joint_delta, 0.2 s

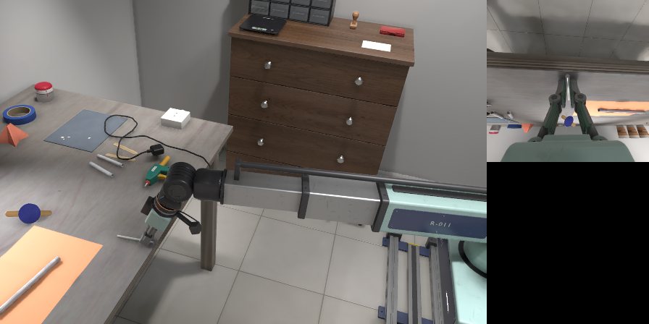R joints -12 90 148 156 -3 -65 6, 894 170 18, 42 5 -91, -12 99 0, 6. Torso joints 478. Base. Camera 461 879 855, 21 -79 -58, -95 -30 6

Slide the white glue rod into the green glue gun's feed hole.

R501500500500501500499494 B500500500
